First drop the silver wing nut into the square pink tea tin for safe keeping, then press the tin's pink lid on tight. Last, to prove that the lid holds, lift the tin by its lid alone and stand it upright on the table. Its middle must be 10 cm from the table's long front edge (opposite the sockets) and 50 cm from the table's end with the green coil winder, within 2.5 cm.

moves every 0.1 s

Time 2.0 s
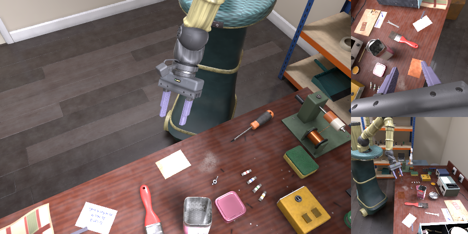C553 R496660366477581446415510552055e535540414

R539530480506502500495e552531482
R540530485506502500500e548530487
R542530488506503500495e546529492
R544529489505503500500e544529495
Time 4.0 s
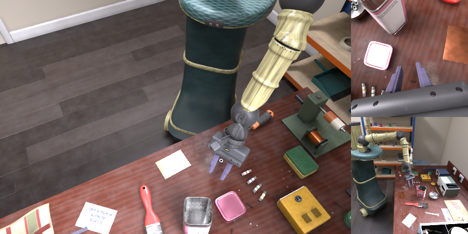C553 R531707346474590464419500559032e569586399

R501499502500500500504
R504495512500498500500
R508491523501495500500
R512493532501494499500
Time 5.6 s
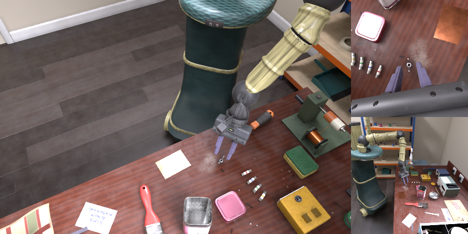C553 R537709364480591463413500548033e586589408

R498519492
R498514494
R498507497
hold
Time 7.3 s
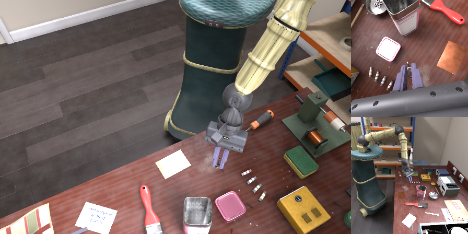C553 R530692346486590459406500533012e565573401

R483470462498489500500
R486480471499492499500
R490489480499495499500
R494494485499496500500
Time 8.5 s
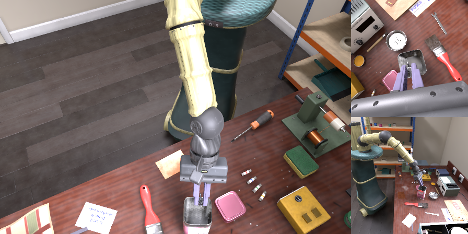C553 R514680313499589454400501505012e500578399

R498500491
hold
R500500500499499500500
hold
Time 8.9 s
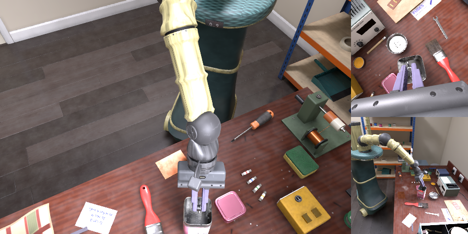C553 R513680310499588453400500503012e499581399

hold
R500512499500501500500
R500525497500502500500
R501532497
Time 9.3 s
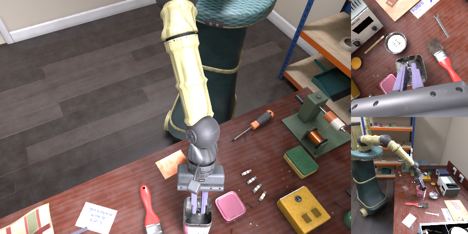C553 R513686310499588453400500503012e500585397

R500531499
R500526501
R500520500500500500511
R500511500
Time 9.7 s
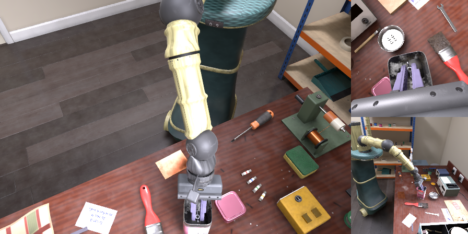C553 R513696309499588453400500504012e502594395

hold
hold
hold
hold
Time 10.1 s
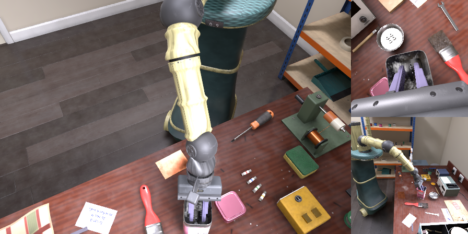C553 R513698310499588453400500504023e502595395

R500482500
R500464500500500500506
R501457501500502500500
R503462502500505500510
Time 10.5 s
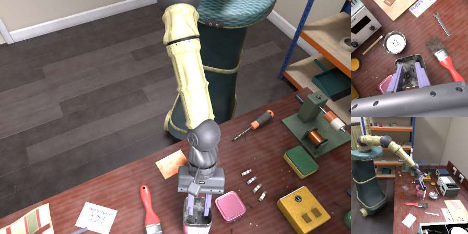C553 R514684310498588453400501506036e501586397

R507475503500509500500
R510490505501514500509
R511499506501516501500e535488494
R512503506500517501508
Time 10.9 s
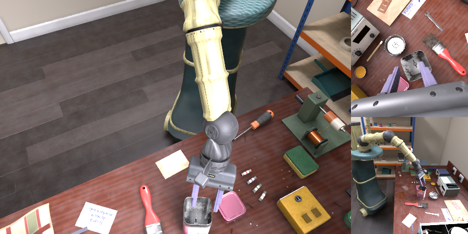C553 R518680312488588455404500526053e511577396

R513504507500518500500
R512505507500519500508
R512506507500518500500
R513506508500518500509
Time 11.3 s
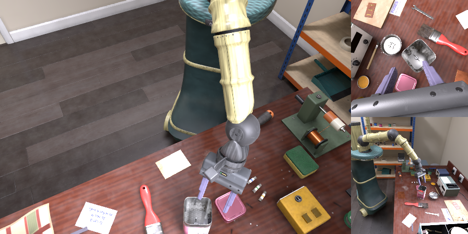C553 R524683315476588460415500552070e524576394

R513507508500518501500
R513509508500518501509
R514512508500518500500
R516514509500518500510
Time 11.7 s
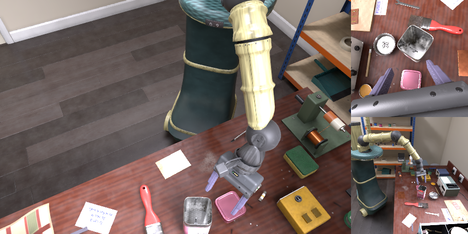C553 R530687318466588468432500573088e534581393

R518519510500517500500
R520526511500517500508
R520533510500514500500
R520538509500510500503
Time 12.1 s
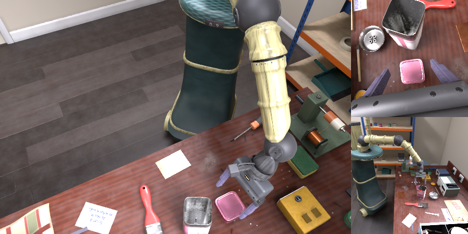C553 R538700323459588477451500587100e544592392

R516533508500507500500
R510522505500504500500
R504510503
R502503501
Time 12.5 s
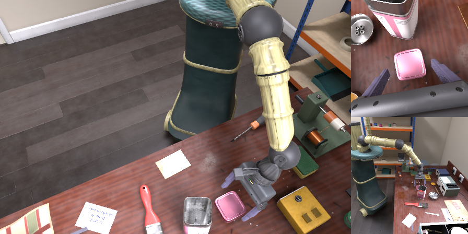C553 R542708325458588479456500590100e548602391

hold
hold
R497507499
R493513497
R492515497
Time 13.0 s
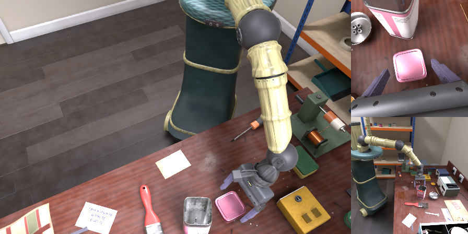C553 R541710325458588479455500589100e547606391

R494511497
R497506499
hold
hold
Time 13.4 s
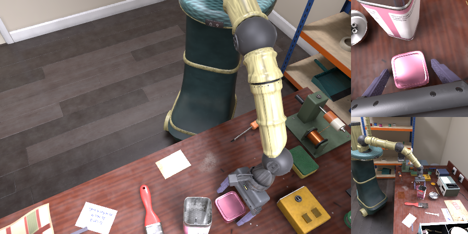C553 R539714323458588479455500590100e546609391

R500499500500500500460
R500499500500500500460
R500499500500500500460
R500500500500500500490
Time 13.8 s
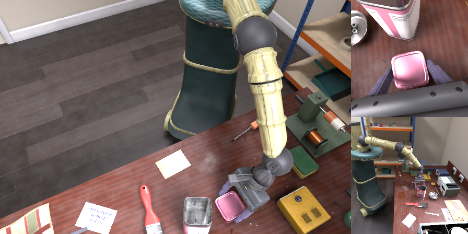C553 R539714323458588479455500589081e546609391

R500497500500500500490
R500485500500498501490
R500471499500494501500
R500466499500488502500e503458503
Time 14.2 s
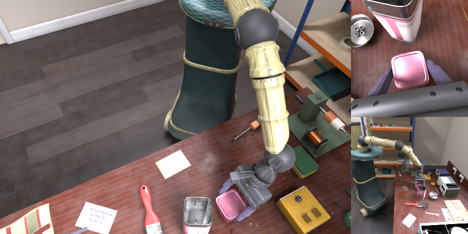C553 R539708323458588477452500587081e546602391

R500467499500484503500e504459504
R501468499499482503500
R501468498499482503500
R501468498500482503500
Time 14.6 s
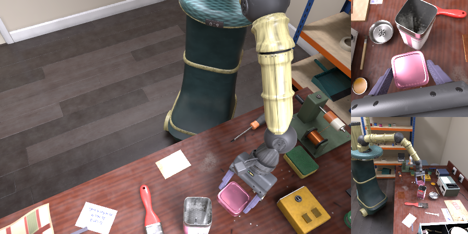C553 R539695323461586467433499574081e547585393

R500470498500482503500
R496473497500482503500
R493476496499482503500
R487481494499482503500
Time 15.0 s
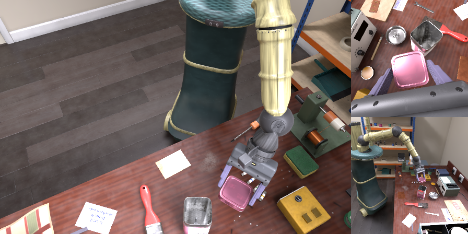C553 R538682321469584455414495550081e545572396

R480487492500482503500
R472494489499482502500
R466499487499482502500
R465501487499482503500
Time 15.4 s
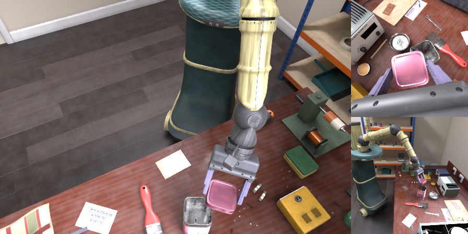C553 R527678316479582447403491525081e538569397

R466503488499483503500
R475508491500488502500
R484511494500493501500
R494507497499496500500
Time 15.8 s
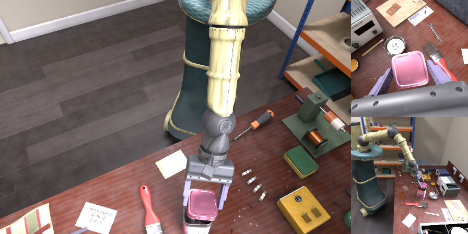C553 R515682312487582444401488506081e526573395

R498502499499499500500
hold
hold
hold
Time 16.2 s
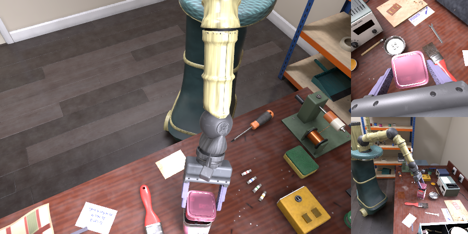C553 R515682312487581443401488505081e522574395

R499499500
R500502500
R501507500
R498509499
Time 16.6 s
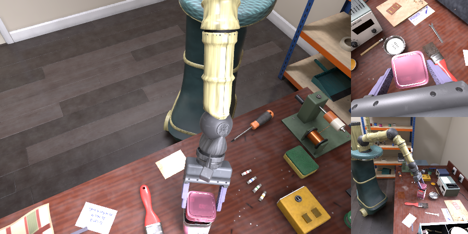C553 R515684312487581443401488505081e522575395

R493506496501500500500
R492505495502500498500
R496503496503500496500
R497502497505500495500e537512496
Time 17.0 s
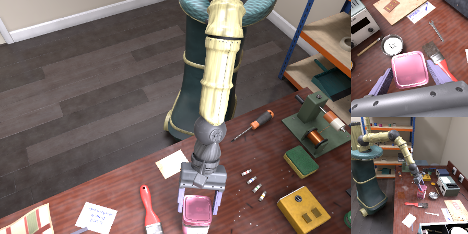C553 R513686310490583445400491505081e528579393

R501502500506500494500
R503504503507500494500
R502504503505500495500
hold
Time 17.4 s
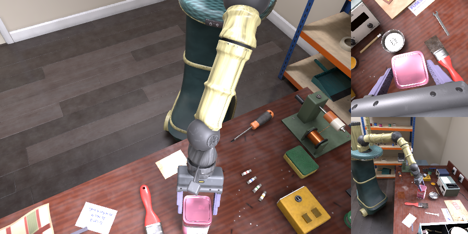C553 R513688311497588453400499504081e536583392

hold
R500504501
R500508501
R500509501
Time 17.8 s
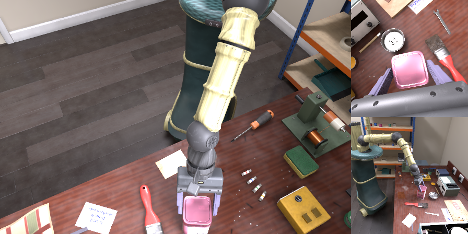C553 R513689311498588453400500504081e536584392

R500509501
R500512501
R500514501
hold
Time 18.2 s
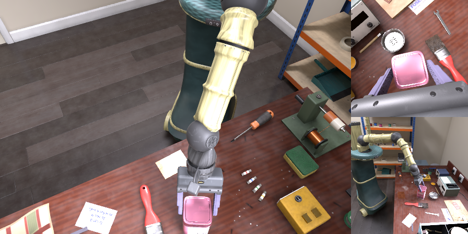C553 R513689311498588452400500504081e535585392

R500514501
hold
hold
R500507501
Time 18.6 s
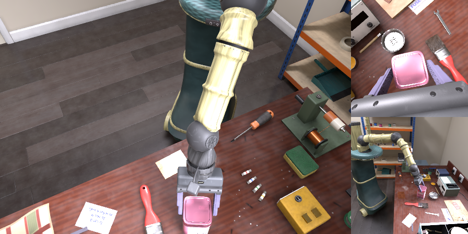C553 R513689311498588452400500504081e535585392

R500499501
R500487501
R501474503
R504464509
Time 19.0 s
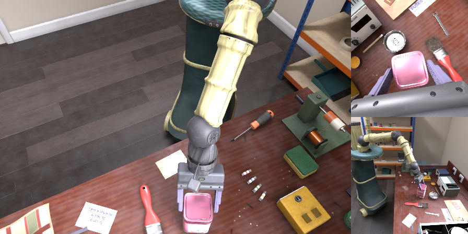C553 R514683312498588453400500504081e537580393

R506463519e506459513
R510473532e497456516
R514486540500499500500e481458517
R512495534e476471513
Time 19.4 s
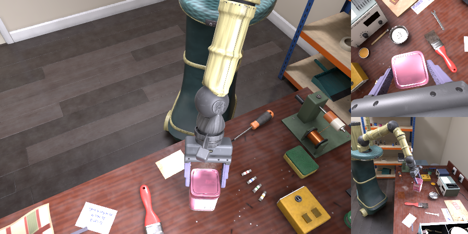C553 R518673325498588453400499503081e534562400

R507498522500499499500e479484508
R506500515
R506501516501499500500e500493503
R505500517e527496502
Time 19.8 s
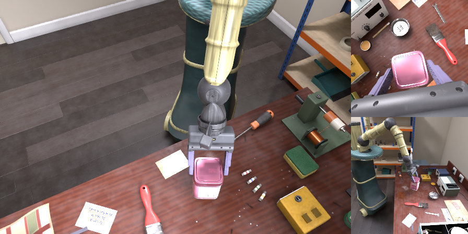C553 R521674333499589454400500502081e529556403

R506499515
R508499520
R510499534500499500500
R515498546
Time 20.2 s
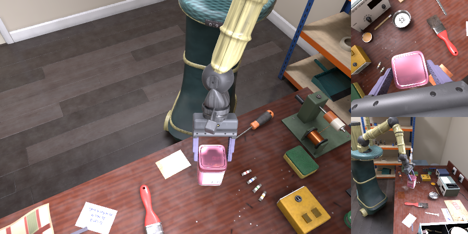C553 R524674342500589454400500501081e545554405

R517498549499499500500
R515500548500499500500
R514505547
R514512540
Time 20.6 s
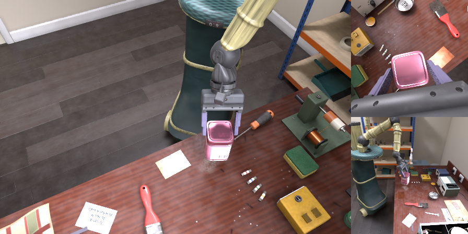C553 R532675366500588453400500500081e562553410

R509522526500499500500
R504528513
R501528505
R501522501
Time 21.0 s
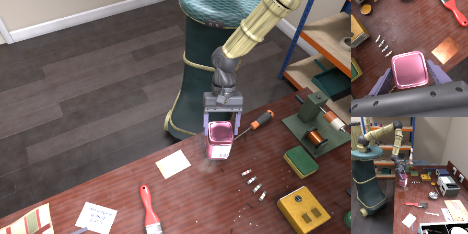C553 R533685370501588453400500499081e569564407

R500516501
R499510500
hold
hold
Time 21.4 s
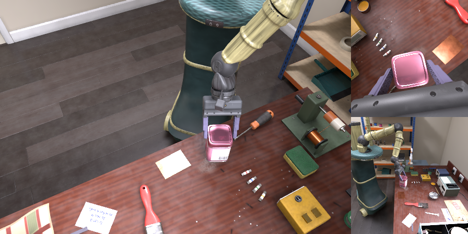C553 R533690371501588452400500499081e570569405

R500499500500500500500
hold
hold
hold
R500499500500500500520
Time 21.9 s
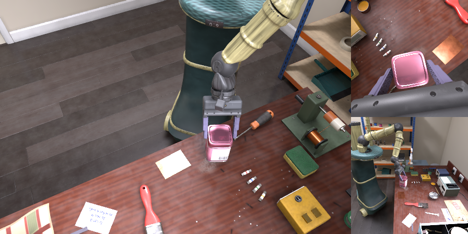C553 R533690370501588452400500499081e570569405

R500500500
hold
hold
hold
R500492505
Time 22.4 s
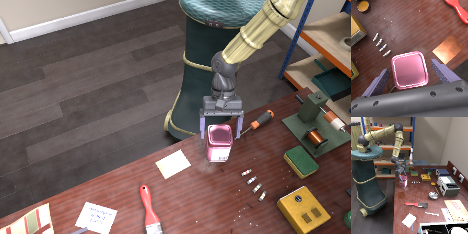C553 R533689371501588453400500499101e570569405

R500479511501500500500
R500466515
R500459519
R500461518
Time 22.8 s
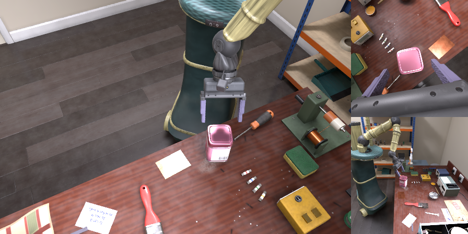C553 R533674378501588453400500499101e569555412

R500470514
R500482508
R500493503
R500499500
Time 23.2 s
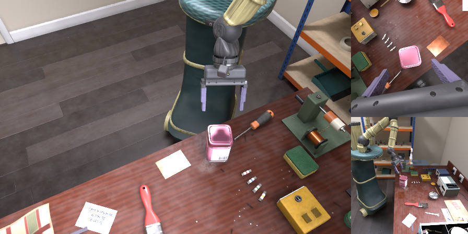C553 R533668381501588453400500499101e567546418

hold
hold
hold
hold
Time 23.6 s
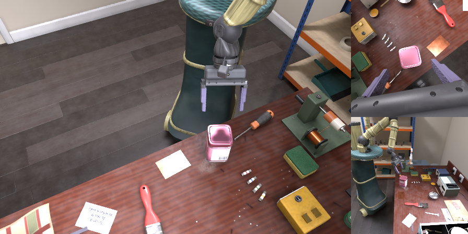C553 R533668381501588453400500499101e567546418

hold
hold
hold
hold
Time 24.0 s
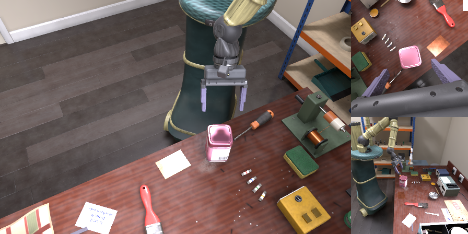C553 R533668381501588453400500499101e567546418

done
